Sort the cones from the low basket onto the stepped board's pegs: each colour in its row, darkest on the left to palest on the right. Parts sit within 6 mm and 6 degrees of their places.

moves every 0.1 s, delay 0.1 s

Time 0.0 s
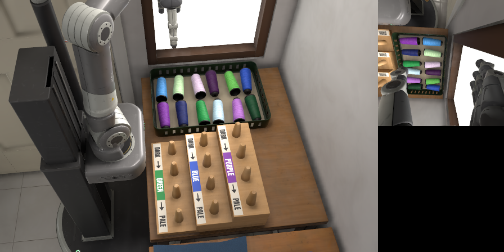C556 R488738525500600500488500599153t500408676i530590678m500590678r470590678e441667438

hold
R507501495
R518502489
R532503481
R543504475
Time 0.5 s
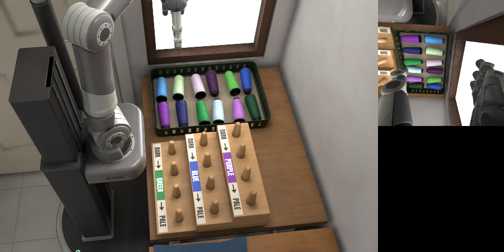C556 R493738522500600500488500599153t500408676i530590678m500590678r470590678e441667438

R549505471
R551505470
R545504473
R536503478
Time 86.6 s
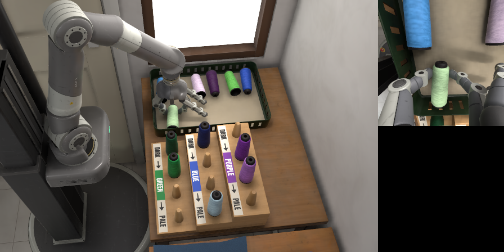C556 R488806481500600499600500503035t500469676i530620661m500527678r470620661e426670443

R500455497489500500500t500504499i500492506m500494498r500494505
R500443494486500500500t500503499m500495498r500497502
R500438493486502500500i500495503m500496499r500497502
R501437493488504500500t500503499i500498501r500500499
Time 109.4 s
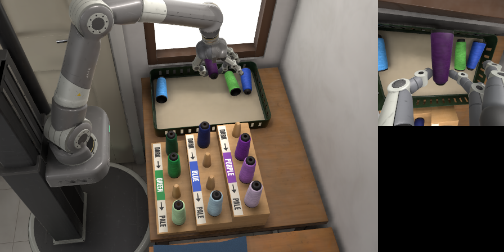C556 R528776508510599509599489513036t500469676i530604672m500528678r470604672e436678461

R512458455501500503500t500503499i500506496r500506496
R514462450500500503500i500505497r500506497
R515464449499500503500i500504497r500504497
R515464450499500503500t500502500i500503498r500503498e504499489
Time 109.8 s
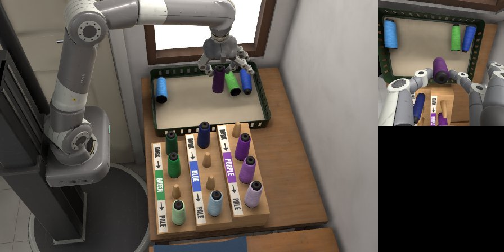C556 R533758487506599510599493513036t500469676i530611668m500528678r470611667e436674451

R515465449i500503498e506500491
R516469446499500502500r500502499
R516475444499500503500
R517484442499500503500
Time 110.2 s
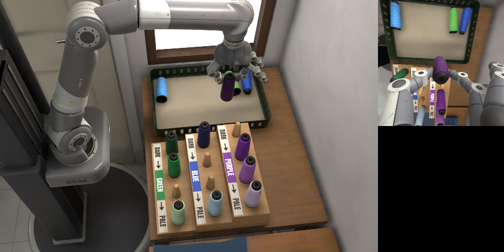C556 R540744463502600509599496513036t500469676i530613666m500528678r470613666e440675446

R517492442499500502500
R514499449500500502500
R511503461
R507503476499500501500
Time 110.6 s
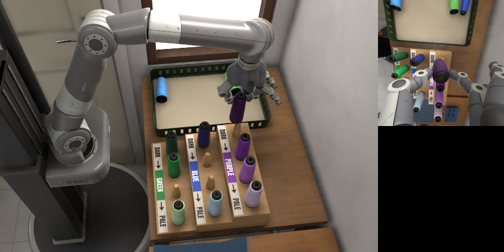C556 R546743441499600510599499514036t500469676i530614666m500528678r470613666e448677442

R504502487
R502501495
hold
hold
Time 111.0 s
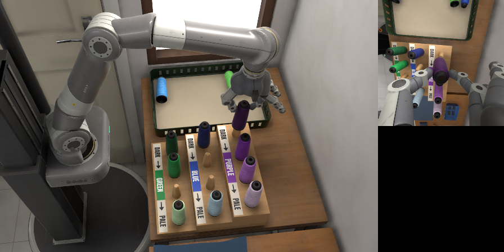C556 R547744437499600509599500514036t500469676i530614666m500528678r470613666e449678442

hold
R499502505500500499500t500504499i500499501m500494499r500499501
R498503510501500497500t500505499i500495503r500496503
R497503512501500497500i500494504m500493499r500495503
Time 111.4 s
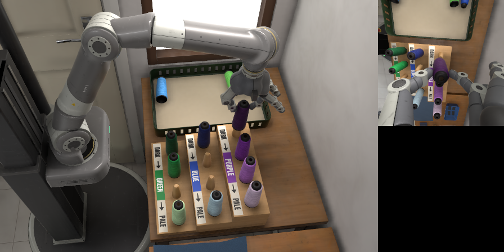C556 R547744440501600509599498514036t500469676i530613667m500527678r470613667e448677442

R498504511501500497500i500494504m500493498
R499508506i500494504r500496502
R500512502i500495503r500495503
R500518499501500500500
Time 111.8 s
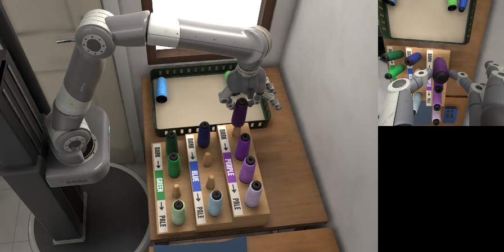C556 R546747442503599510599495514035t500469676i530606671m500527678r470608670e445676442

R500523499
R500528499e502502505
R500530500
R500525501
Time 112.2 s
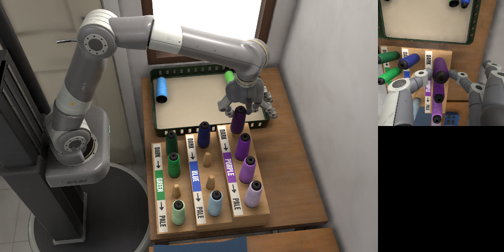C556 R546758442503599511599495514035t500469676i530604672m500527678r470604672e446677443

R500517499
R500508499
hold
hold
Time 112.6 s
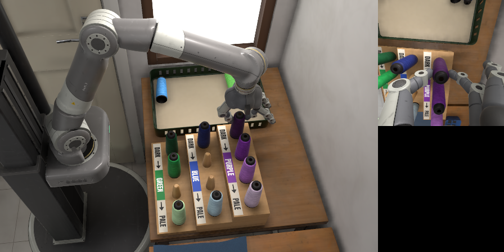C556 R546765442503599511599495514035t500469676i530604672m500527678r470604672e447677444

R500501500t500504499i500499500m500495499r500499500
R500498500t500501500m500498500
R499487500t500499500i500501500m500501500r500501500
R496474503501500500500t500498500i500501500m500502500r500501500
R484471517502501501500t500496500m500503500
R472477532503501503500t500495500m500504500
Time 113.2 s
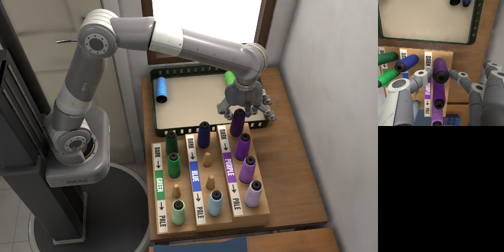C556 R545757444504599512599495513038t500468676i530604672m500529678r470604672e443675443

R464488540504501504500t500488500i500510494m500512500r500510494
R461499543505501505500i500514490r500515490
R460508544506501505500i500514490m500509500r500514490
R461515543506501505500i500510492r500508493
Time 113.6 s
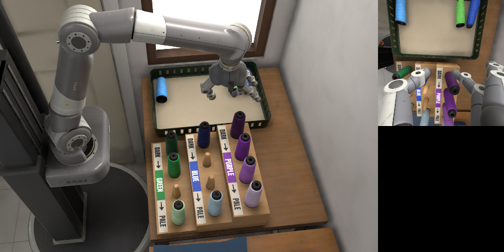C556 R528754462498598519599500511058t500458676i530614666m500539678r470615665e431671440

R462522541506502505500t500499500i500508493r500507494
R464527539506502505500i500506495r500506495
R465530538505501504500
R466531538505501504500
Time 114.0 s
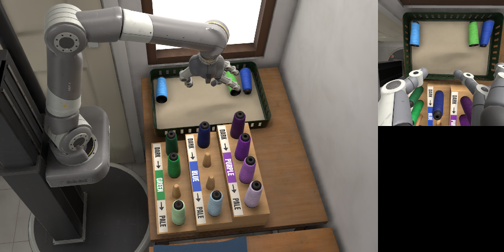C556 R514762479493596526599505509062t500456676i530622659m500542678r470623659e426670439

R466532538506502504500
R466532538506502504500
R465531537506502504500
R467530536506502504500
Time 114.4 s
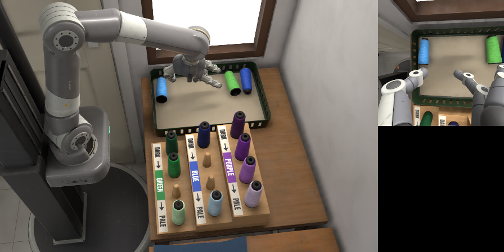C556 R498777496488593534599511507063t500456676i530625657m500542678r470625657e424669440

R473525530505502503500
R479520523504502502500
R486513515
R493506508502500501500
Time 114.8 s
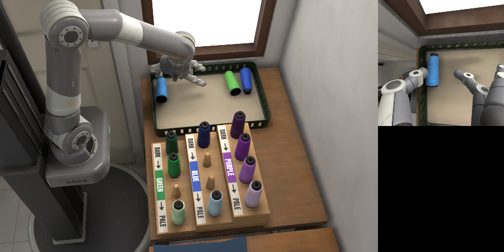C556 R485788510484590540599515505063t500456676i530625657m500542678r470624657e425670443

R497502503
hold
hold
hold
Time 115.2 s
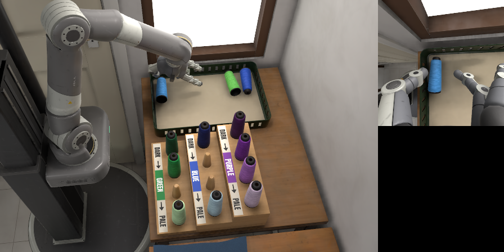C556 R483790512483589542599516505063t500456676i530625657m500542678r470624657e425670444

R499510505e502502510
R496521510
R495526513
R496523511
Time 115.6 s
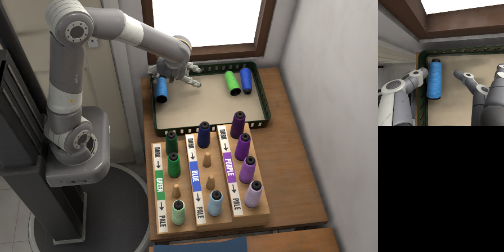C556 R482798516483589541599516505063t500456676i530625657m500542678r470624657e428672450

R498520509
R502516507
R508506503
R514497501
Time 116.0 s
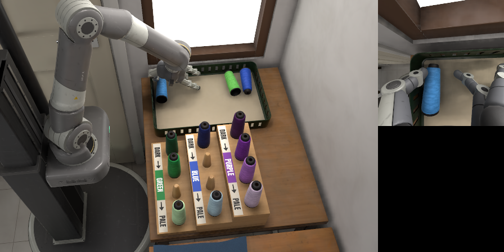C556 R482804519483589541599516505063t500455676i530625657m500542678r470624657e431674455

R521496501
R525496501
R528498501
R525499501500500499500
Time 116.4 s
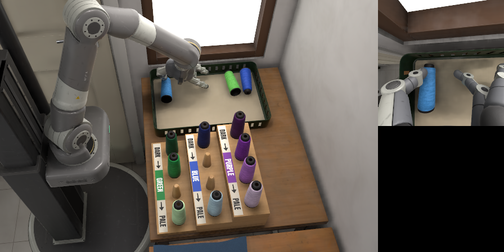C556 R493802519483589542598516505064t500454676i530625657m500542678r470624657e437677458

R510495497499500497500
R491491493497500494500t500503499
R477489489496500491500
R472491487495500490500t500501500
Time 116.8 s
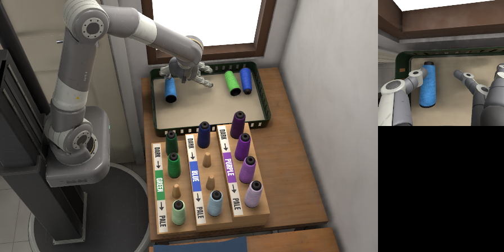C556 R493799517488591539599511505063t500456676i530625657m500542678r470624657e435676456

R479495490496500492500t500499500
R488497494
R495499498499499499500
hold
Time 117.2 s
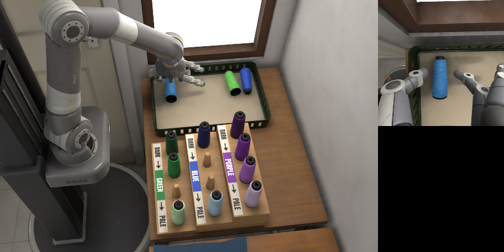C556 R485797514497594535600502505063t500456676i530625657m500542678r470624657e423670447

R500500500
hold
R500501500t500504500m500495500
R499508504499499499500t500505500
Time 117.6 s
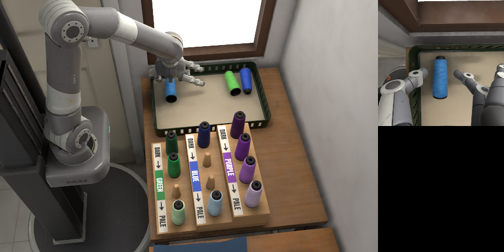C556 R485797514497594535600502505063t500456676i530625657m500542678r470624657e423670447

R499515508498497499500m500495500
R499517509498497499500t500505500m500494500
R499515507t500505500m500494500
R499513505t500505500m500494500
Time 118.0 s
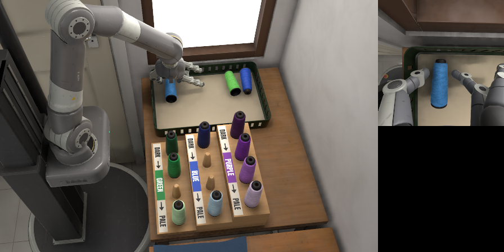C556 R485804517497595532600500509050t500461676i530625657m500534678r470624657e427672453

R500512503499500500500t500505500m500494500
R500507502t500505500m500494500
Rt500505500m500494500
Rt500505500m500494500
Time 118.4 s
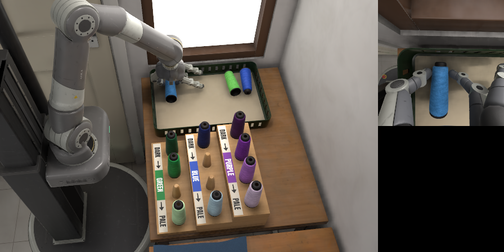C556 R485807518497595531600501509038t500467676i530625657m500528678r470624657e428674456

Rt500505500m500494500
Rt500502499i500499501m500495498
Rt500505499i500496503m500491497r500497503
R500498499t500506498i500493506m500489496r500492507
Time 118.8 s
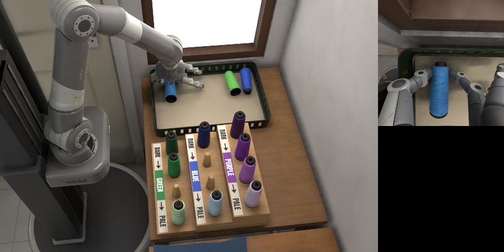C556 R485807518497595531600500509035t500468676i530624657m500526679r470624657e428674456

R500487498499500500500t500505498i500493506m500492497r500491508
R501473496496500499500t500504499i500492506m500494498r500491507
R501458491494499499500t500503499i500492506m500495498
R502449485493499500500m500496499
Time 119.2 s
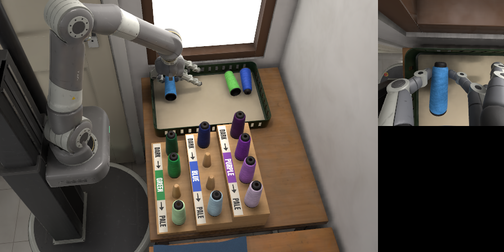C556 R485796516497596527600500509035t500468676i530614666m500526678r470614666e423671450

R504446478492499499500t500502500i500495503m500496499r500498501
R505447473491497499500i500498501m500497499
R507451467492492499500
R511455462492488499500i500502499
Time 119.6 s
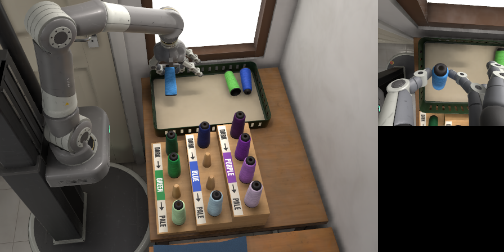C556 R487774504498599516599499515036t500467676i530610668m500526678r470611667e416668436

R512458459492486499500t500502499i500503498r500501499
R512460457493486499500r500502499
R512460457493485499500i500502498r500502498
R512460456493485498500m500498499
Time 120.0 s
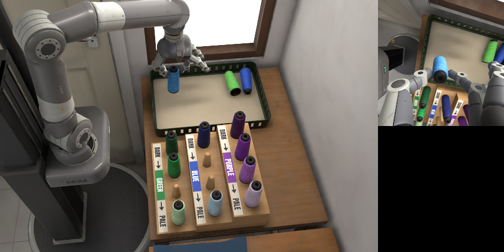C556 R492755485498600506593499536035t500467676i530613666m500526678r470613666e412667428

R513464454493485498500i500502499r500501499
R513468451493484497500i500502499r500502499e495500483
R514474449493484497500e494501481
R514480446493484496500
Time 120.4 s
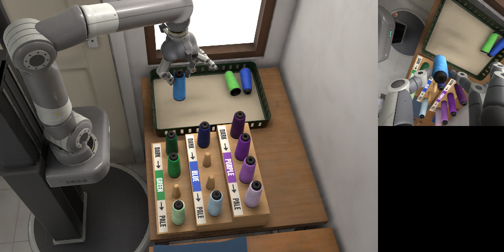C556 R498741463503600497582499558036t500468676i530615665m500526678r470615665e408667419

R515487444493484496500
R515493442494485496500
R515497442495485495500
R514500442495485495500
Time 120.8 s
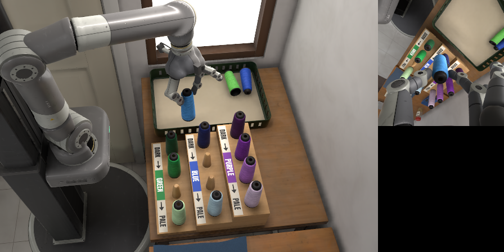C556 R504738438511599491566499575036t500468676i530615665m500526678r470615665e403668411

R514504442495485494500e489505480
R514509443495484494500e487504484
R513518447495484494500e485502496
R511525453496484493500e486500504
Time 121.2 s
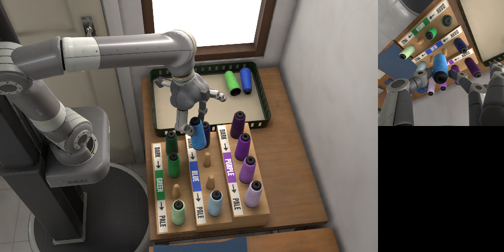C556 R510742413522597489546500589036t500468676i530615665m500526678r470615665e398670406

R509527464497487494500e490500503
R506525474498490495500e495500503
R503519486499494497500e497500505
R501511494499497498500e498499505
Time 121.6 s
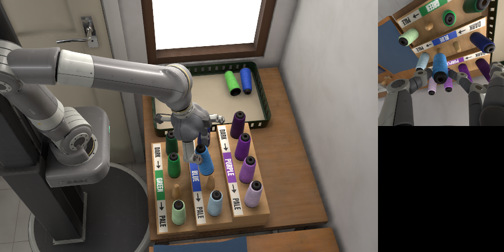C556 R513753401530595490531500595036t500468676i530615665m500526678r470615665e395670408

R501504498
hold
hold
R509501497503500505500t500503499m500496499
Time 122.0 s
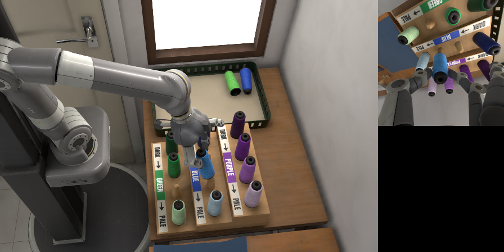C556 R514754400531595490530500595036t500468676i530615665m500526678r470615665e395669409

R518502494506500510500t500504499i500497502m500494499r500497502
R521505495506500510500i500495503r500495503
R514509496504500509500i500494504r500494504
R509517497503500508500t500504499i500493504r500493504
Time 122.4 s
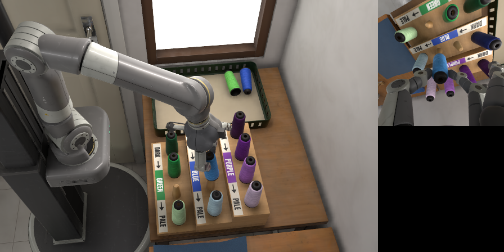C556 R520756398516599498530497595035t500468675i530611668m500526678r470611668e416667424

R509526498502500507500i500493504m500494498r500493504e544507538
R506530497501500505500e537509529
R502528499
R499523499500500500500
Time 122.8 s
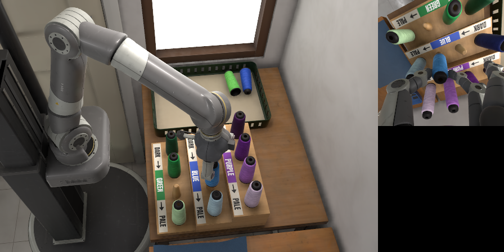C556 R523769397508600500530497595035t500468675i530604671m500525678r470604671e431671437

R499517500i500498501m500494499r500498501
R500511500
R500504500
R500500500
